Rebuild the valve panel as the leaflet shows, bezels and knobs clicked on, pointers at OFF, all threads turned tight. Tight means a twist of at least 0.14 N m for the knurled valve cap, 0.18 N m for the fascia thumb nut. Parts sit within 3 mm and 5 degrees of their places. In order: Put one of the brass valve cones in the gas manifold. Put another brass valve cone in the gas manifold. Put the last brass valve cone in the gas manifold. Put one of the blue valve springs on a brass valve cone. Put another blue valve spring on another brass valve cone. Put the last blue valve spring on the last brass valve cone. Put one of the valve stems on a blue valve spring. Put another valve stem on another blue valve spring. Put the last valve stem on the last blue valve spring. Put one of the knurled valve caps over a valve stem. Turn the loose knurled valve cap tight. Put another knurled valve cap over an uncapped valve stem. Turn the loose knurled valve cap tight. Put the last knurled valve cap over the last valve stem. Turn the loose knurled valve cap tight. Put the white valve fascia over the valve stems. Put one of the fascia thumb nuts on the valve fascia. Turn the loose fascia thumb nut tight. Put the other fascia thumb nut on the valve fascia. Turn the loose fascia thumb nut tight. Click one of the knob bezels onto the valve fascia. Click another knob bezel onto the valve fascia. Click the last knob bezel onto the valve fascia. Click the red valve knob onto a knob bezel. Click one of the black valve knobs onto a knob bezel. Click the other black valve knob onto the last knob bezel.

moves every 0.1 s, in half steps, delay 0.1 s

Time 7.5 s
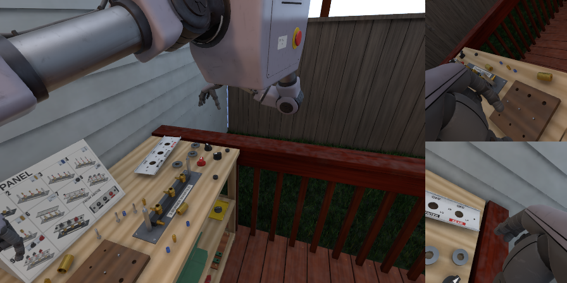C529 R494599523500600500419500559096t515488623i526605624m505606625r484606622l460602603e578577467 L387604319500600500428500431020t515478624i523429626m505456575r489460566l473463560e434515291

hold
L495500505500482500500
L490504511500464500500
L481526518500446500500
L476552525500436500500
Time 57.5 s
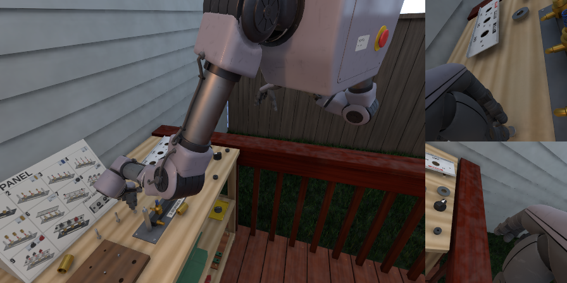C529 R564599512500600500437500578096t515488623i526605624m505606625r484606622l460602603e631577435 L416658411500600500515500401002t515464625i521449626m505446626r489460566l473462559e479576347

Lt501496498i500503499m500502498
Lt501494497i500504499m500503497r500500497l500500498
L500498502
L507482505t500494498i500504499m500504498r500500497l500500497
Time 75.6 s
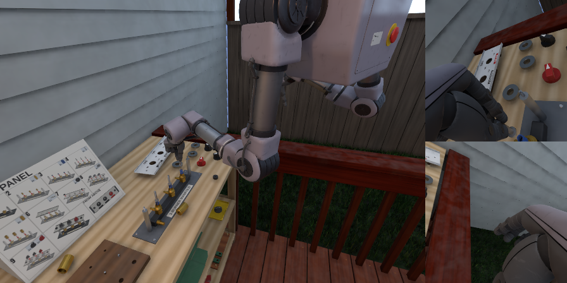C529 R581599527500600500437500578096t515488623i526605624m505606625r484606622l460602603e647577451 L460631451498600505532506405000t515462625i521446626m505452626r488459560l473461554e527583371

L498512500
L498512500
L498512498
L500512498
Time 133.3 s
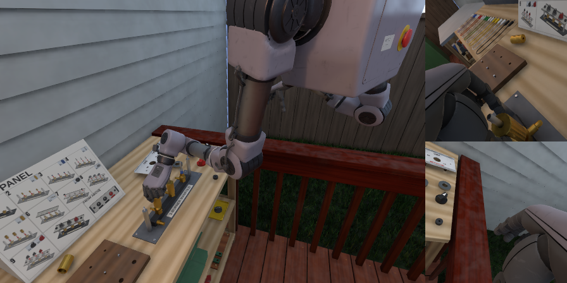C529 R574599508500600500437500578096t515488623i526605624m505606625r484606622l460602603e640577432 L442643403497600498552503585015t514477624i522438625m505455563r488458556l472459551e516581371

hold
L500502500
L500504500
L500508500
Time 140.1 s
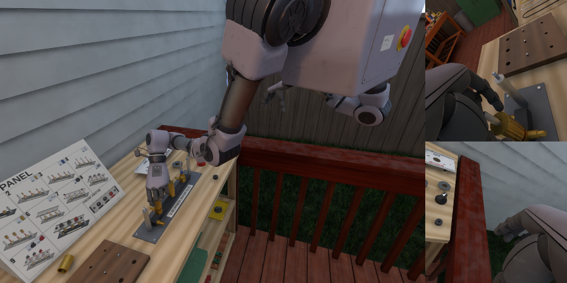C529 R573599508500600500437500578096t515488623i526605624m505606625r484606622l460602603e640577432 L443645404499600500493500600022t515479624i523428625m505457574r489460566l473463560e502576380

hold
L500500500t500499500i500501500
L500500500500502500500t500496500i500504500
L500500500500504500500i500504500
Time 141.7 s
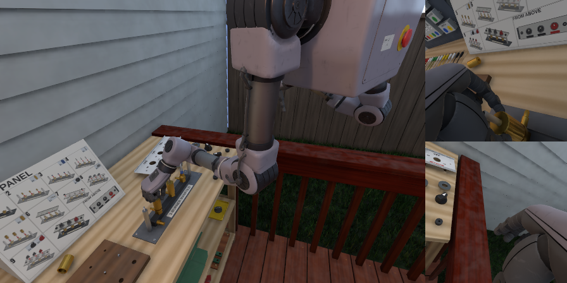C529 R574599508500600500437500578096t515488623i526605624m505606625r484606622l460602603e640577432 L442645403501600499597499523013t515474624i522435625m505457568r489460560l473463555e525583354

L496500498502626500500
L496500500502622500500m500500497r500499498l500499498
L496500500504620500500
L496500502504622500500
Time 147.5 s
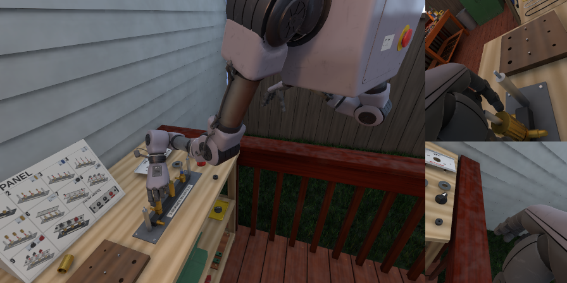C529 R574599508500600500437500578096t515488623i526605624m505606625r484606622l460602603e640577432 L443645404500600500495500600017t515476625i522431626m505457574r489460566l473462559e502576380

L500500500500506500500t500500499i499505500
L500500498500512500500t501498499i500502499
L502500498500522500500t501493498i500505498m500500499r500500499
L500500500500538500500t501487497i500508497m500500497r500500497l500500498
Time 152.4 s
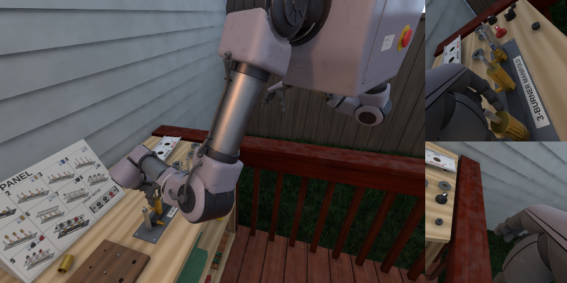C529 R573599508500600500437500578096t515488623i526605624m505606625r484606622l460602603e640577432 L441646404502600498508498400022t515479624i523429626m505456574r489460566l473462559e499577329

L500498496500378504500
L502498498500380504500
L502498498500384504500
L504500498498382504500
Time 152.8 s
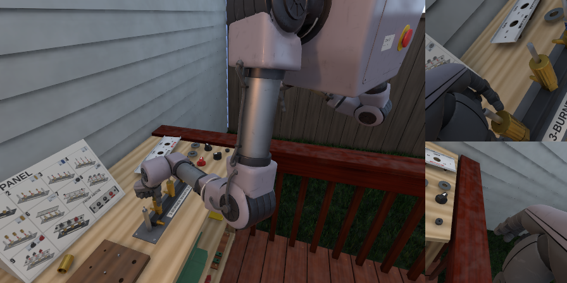C529 R574599508500600500437500578096t515488623i526605624m505606625r484606622l460602603e640577432 L441645404502600500573499432022t515479624i523429626m505456574r489460566l473462559e514581332

L504502500496380502500
L502500502496378502500
L502498502496374504500
L504498500496376504500
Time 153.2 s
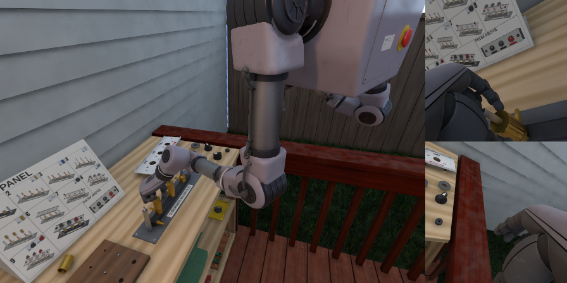C529 R574599508500600500437500578096t515488623i526605624m505606625r484606622l460602603e640577432 L442646403502600501598498520022t515479624i523429626m505456574r489460566l473462559e525583353

L504498502496378502500
L502498502498378500500
L502498504498374500500
L502496504496376500500
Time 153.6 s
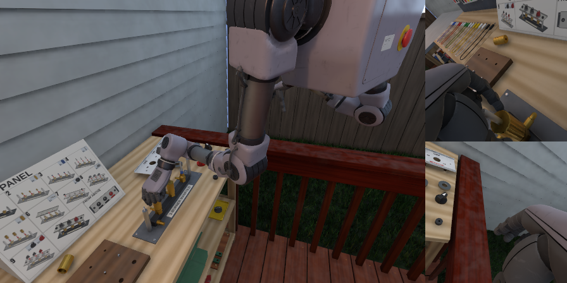C529 R574599508500600500437500578096t515488623i526605624m505606625r484606622l460602603e640577432 L443646403500600502548499588022t515479624i523429626m505456574r489460566l473462559e514581371

L502496504496376498500
L500496504498378498500
L500496502498406498500
L500496502498456496500
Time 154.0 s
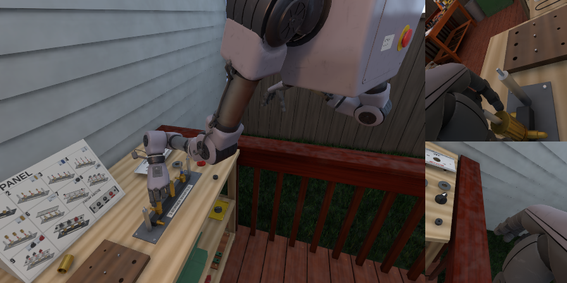C529 R573599508500600500437500578096t515488623i526605624m505606625r484606622l460602603e640577432 L443646404499600500470499595022t515479624i523429626m505456574r489460566l473462559e497574382

hold
L500500500500498498500
hold
Lt500499500
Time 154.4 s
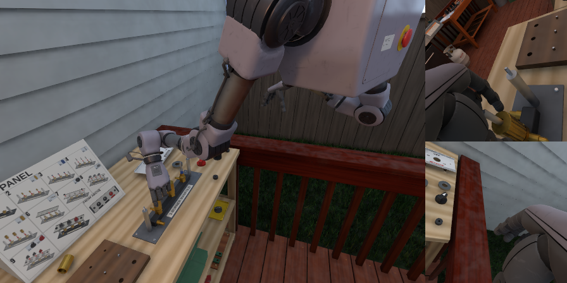C529 R573599508500600500437500578096t515488623i526605624m505606625r484606622l460602603e640577432 L443645404500600500465500594022t515479624i523429626m505456574r489460566l473462559e496573383

Lt500496500i500504500
L500500500500502500500t500495500i500505500
Lt500495500i500505500
L502500500500504500500t500501500i499505500
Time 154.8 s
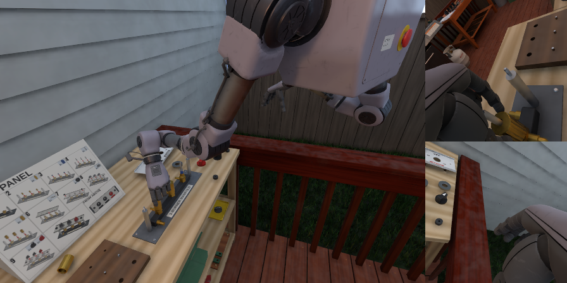C529 R574599508500600500437500578096t515488623i526605624m505606625r484606622l460602603e640577432 L443645404501600500466500594016t515476625i522433626m505456574r489460566l473462559e496573383

L502500500500506500500t500501500i500503500
L500500500500508500500t501487497i499511497m500500499r500500499l500500499
L500500500500518500500t502473492i498520492m500500497r500500497l500500497
L500500500500530500500t504467488i498528487
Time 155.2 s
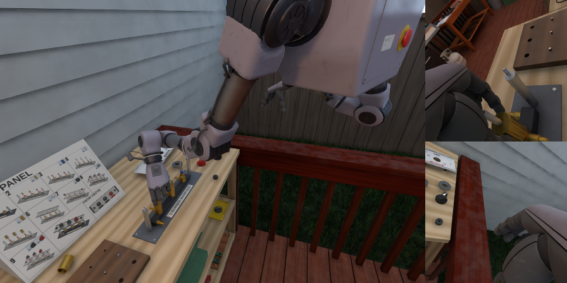C529 R573599508500600500437500578096t515488623i526605624m505606625r484606622l460602603e640577432 L443645404501600500472500596013t514474624i522436626m505456573r489460564l473462558e497574382

L500500498500558500500m500500497r500500497l500500498
L500500496500592500500t505468489i498529487m500500497r500500497l500500498
L500502496500614502500m500500497l500500498
L498500496500622502500t506469488m500500497r500500497l500500498
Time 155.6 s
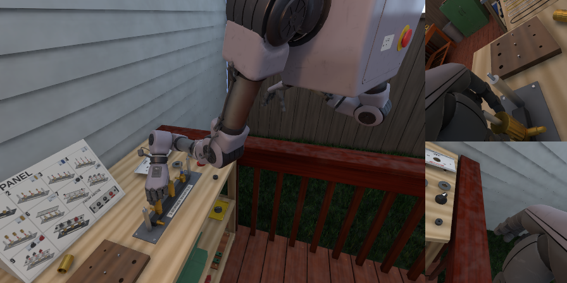C529 R574599508500600500437500578096t515488623i526605624m505606625r484606622l460602603e640577432 L442646404501600500528500596012t513473624i522436625m505456569r489460561l473462555e509579376

L498500496500626502500
L496502496500626500500t507469488m500500497r500499497l500499498
L496500496502626500500
L496500496502628500500i498529486m500500497r500499498l500499498
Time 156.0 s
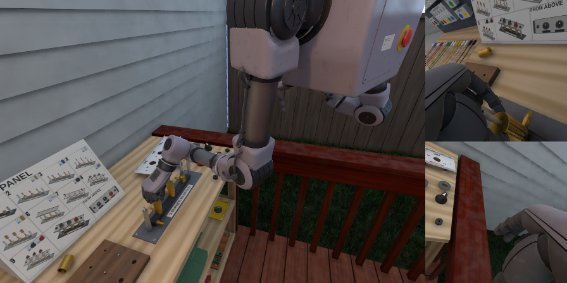C529 R574599508500600500437500578096t515488623i526605624m505606625r484606622l460602603e640577432 L442646403501600499592499539012t513473624i522436625m505456565r488459557l473461553e523583358

L496500498502628502500
L496500500502626502500
L496500500502624500500m500499499r500499499l500499499
L496500500502622500500
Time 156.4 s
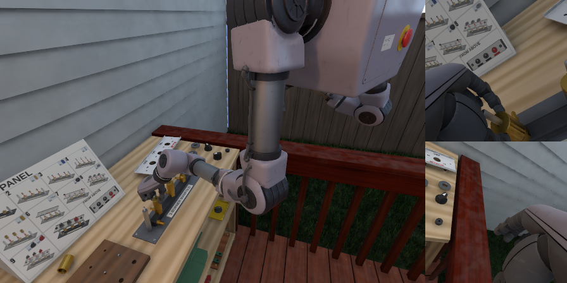C529 R574599508500600500437500578096t515488623i526605624m505606625r484606622l460602603e640577432 L441646404500600499589499454012t513473624i522436625m505456563r488458556l472461551e522583339

L496500502502620500500
L496500502502620500500
L498500502502622498500
L498500502500624498500
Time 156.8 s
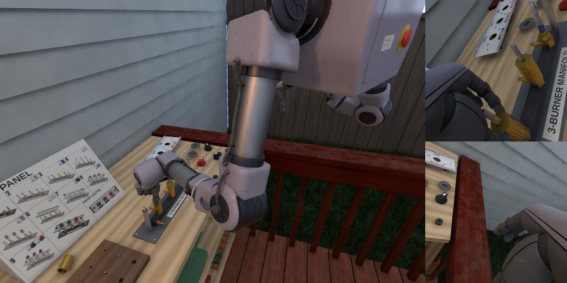C529 R574599508500600500437500578096t515488623i526605624m505606625r484606622l460602603e640577432 L441646404499600499526499403012t514473624i522436625m505455563r488457556l472460551e504578329

L500500504500628498500
L500500504502624498500
L500500502502614498500
L500498502502598498500
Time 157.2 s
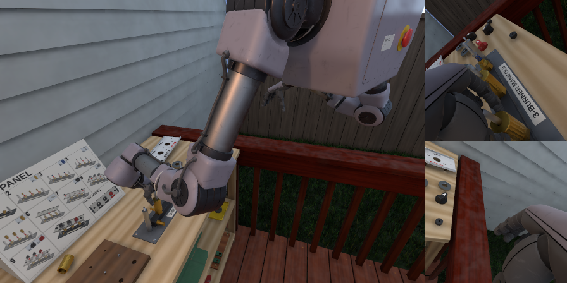C529 R574599508500600500437500578096t515488623i526605624m505606625r484606622l460602603e640577432 L441646405499600500444499417012t514472624i522435625m505455563r488457556l472460551e487575340

L502498502500574498500
L500498502498556498500
L500500502498544498500
L500500500500540498500
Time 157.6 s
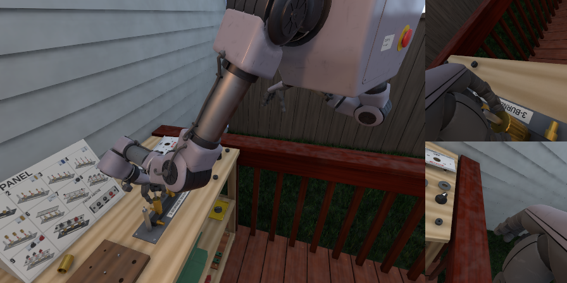C529 R574599508500600500437500578096t515488623i526605624m505606625r484606622l460602603e640577432 L442646405500600500414500449012t515473624i522436625m505455563r488457556l472460551e482574353

L502500500500538500500
L502500500498538500500
L502498500498536500500
L500500500500500500500
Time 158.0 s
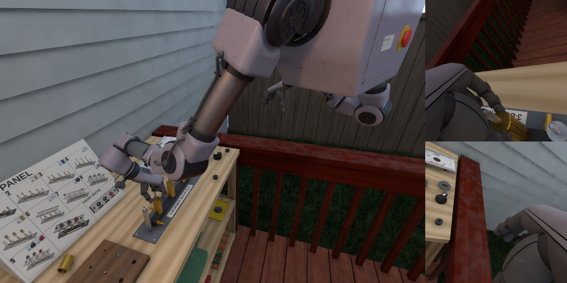C529 R574599508500600500437500578096t515488623i526605624m505606625r484606622l460602603e640577432 L442646405500600500404500473013t517473624i522436625m505455563r488457556l472460551e481572362

hold
hold
hold
hold
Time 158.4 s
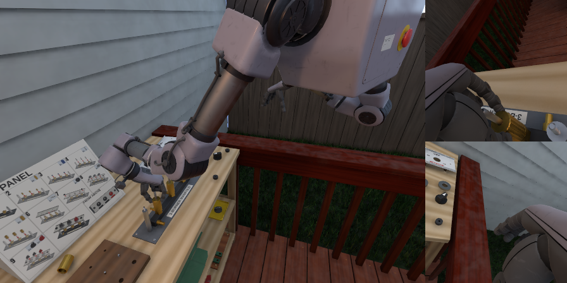C529 R574599508500600500437500578096t515488623i526605624m505606625r484606622l460602603e640577432 L442646405500600500406500467012t516473624i522436625m505455563r488457556l472460551e481573360

L500500500500502500500
L500500500500512500500
L502500500500524500500
L502500500500530500500
L502500500498528500500
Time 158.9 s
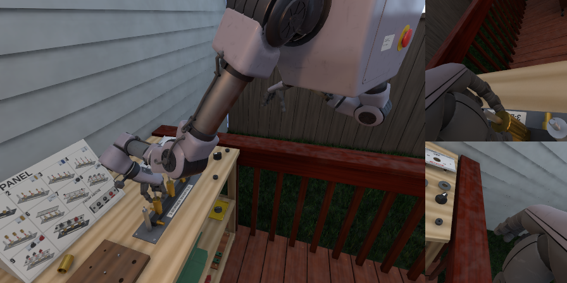C529 R573599508500600500437500578096t515488623i526605624m505606625r484606622l460602603e640577432 L442646405500600501403500477013t517473624i522436625m505455563r488457556l472460551e481572363

L502500500498518500500
Lt501469488
hold
hold
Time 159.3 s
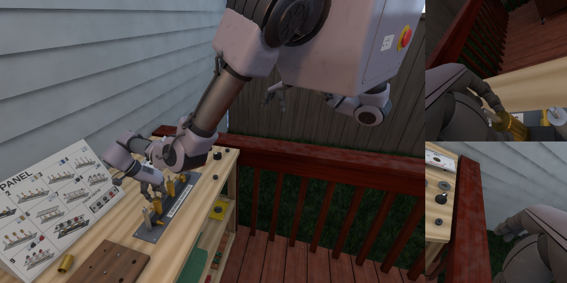C529 R573599508500600500437500578096t515488623i526605624m505606625r484606622l460602603e640577432 L442646405500600500401500486013t518473624i522436625m505455563r488457556l472460551e481571366

L502498498t499476492i498523491
Lt499492498i499508498
Lt501500500i500499500
L500498500t501500500
Lt500500499i500499500
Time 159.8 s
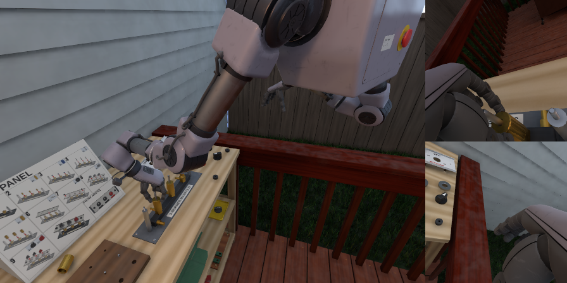C529 R574599508500600500437500578096t515488623i526605624m505606625r484606622l460602603e640577432 L442646405500600500401500486016t518476625i522434626m505455563r488457556l472460551e481572366

hold
L500496500t500502500i500498500
L500490500t499506500i501493500m500501503r500501503l500501502
L500470500500498500500t498509500i501490500m500501506r500501505l501502505
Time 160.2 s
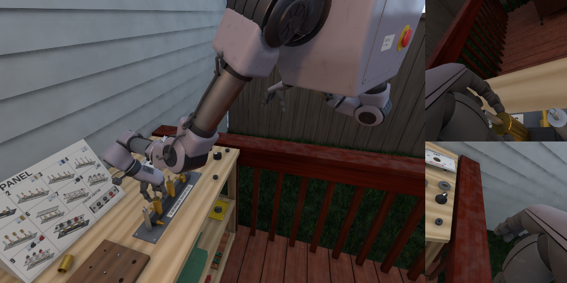C529 R574599508500600500437500578096t515488623i526605624m505606625r484606622l460602603e640577432 L442645405500600500401500487020t518478624i522431626m505455564r488458556l472460551e481572365

L500452500500492500500t498509500i501490500m500500506r500501506l501502505
L498448498504470500500t498505500m500500506r500501506l500501505
L498456498506446501500m500500505r500501505l500500504
L499462494506432501500m500501504
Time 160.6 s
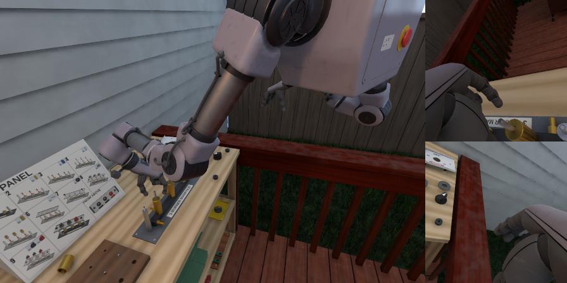C529 R573599508500600500437500578096t515488623i526605624m505606625r484606622l460602603e640577432 L442635405499600502405499467033t515486624i523421626m505456572r489459564l473462558e481573353

L502466496508430501500
L497470492508430501500m500500501r500500501
L490480487508430501500
L484490482506430503500
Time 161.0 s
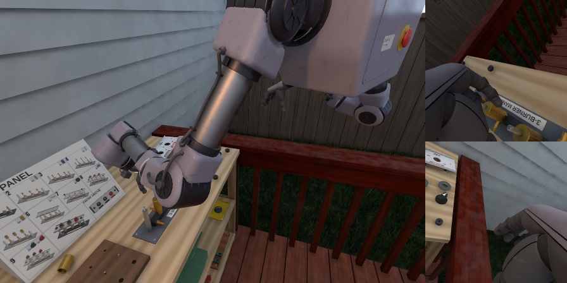C529 R574599508500600500437500578096t515488623i526605624m505606625r484606622l460602603e640577432 L441629404496600505432500427033t515487624i523421626m505457574r489460566l473462559e483571332

L481498478507430505500
L479506474507428505500
L476510471505430507500
L474512471503430508500
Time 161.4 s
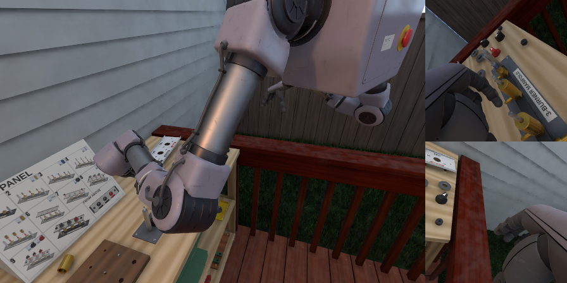C529 R574599508500600500437500578096t515488623i526605624m505606625r484606622l460602603e640577432 L437629399490599504475502403033t515487624i523421626m505457574r489460566l473462559e487568316

L474512471503428508500
L472512471503428508500
L473510473501430510500
L473512473499430510500
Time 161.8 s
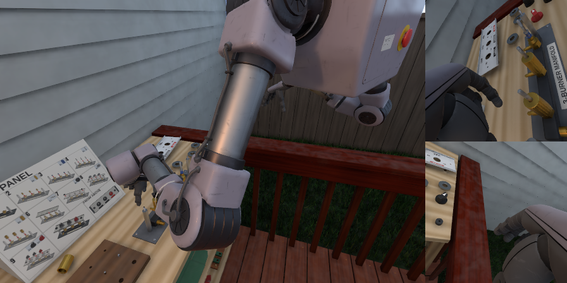C529 R574599508500600500437500578096t515488623i526605624m505606625r484606622l460602603e640577432 L431631393484599499524503403033t515487624i523421626m505457574r489460566l473462559e497569311

L475512473497430508500
L474512471497430508500
L472512471495428509500
L473512473495430509500
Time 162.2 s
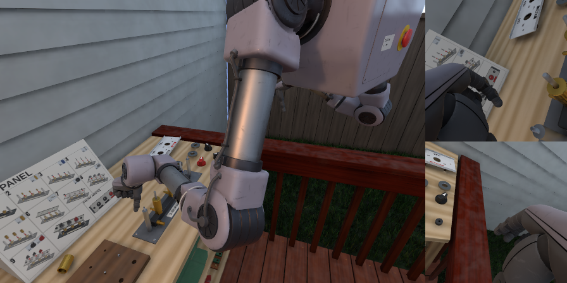C529 R574599508500600500437500578096t515488623i526605624m505606625r484606622l460602603e640577432 L426633387483598489567503426033t515487624i523421626m505457574r489460566l473462559e506574317

L471512475493430507500
L473514475493428507500
L475516479493430507500
L482524484491430505500
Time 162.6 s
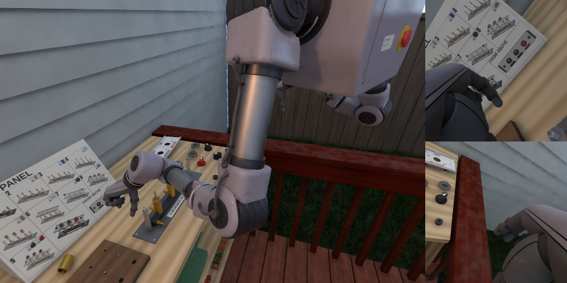C529 R573599508500600500437500578096t515488623i526605624m505606625r484606622l460602603e640577432 L421635382487597479592504460033t515487624i523421626m505457574r489460566l473462559e509578325

L487528491490436503500
L494520499494458503500
hold
L500502496498496500500
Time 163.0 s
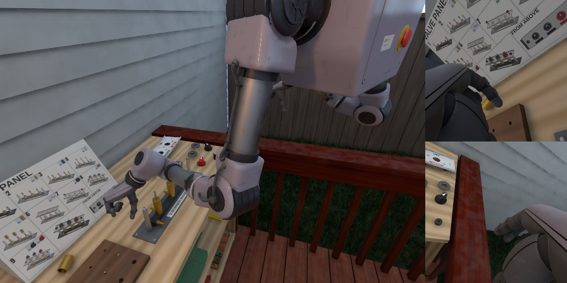C529 R574599508500600500437500578096t515488623i526605624m505606625r484606622l460602603e640577432 L420639380494596472600505495033t515487624i523421626m505457574r489460566l473462559e508581339

hold
L500500502
hold
hold
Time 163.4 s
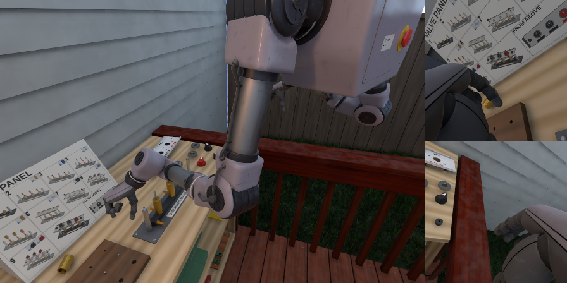C529 R574599508500600500437500578096t515488623i526605624m505606625r484606622l460602603e640577432 L420639380494596471600505496033t515487624i523421626m505457574r489460566l473462559e508581339

B503501503
B512505510
B526512521
B540518532
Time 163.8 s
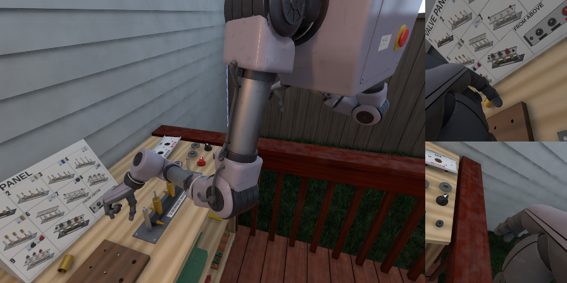C529 R569599510500600500436500577096t515488623i526605624m505606625r484606622l460602603e638577434 L418640378495596471600505497033t515487624i523421626m505457574r489460566l473462559e507581339

B549523540
B555526545
B557528547
B556527547
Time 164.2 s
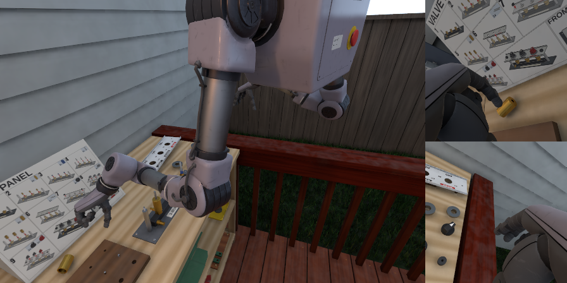C529 R533599518500600500427500569096t515488623i526605624m505606625r484606622l460602603e613577449 L398640370498596471599505509033t515487624i523421626m505457574r489460566l473462559e493581341

B550524542
B541519534
B530513525
B515506513
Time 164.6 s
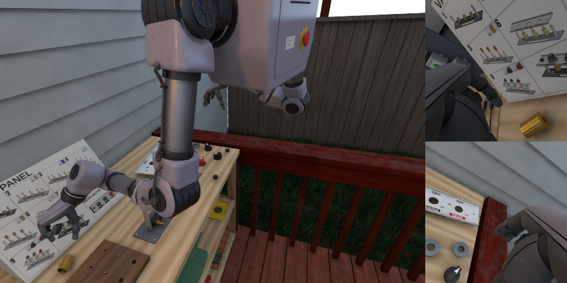C529 R495599522500600500420500560096t515488623i526605624m505606625r484606622l460602603e579577465 L378639359501596471598505521033t515487624i523421626m505457574r489460566l473462559e474581342

L508504499
hold
hold
hold
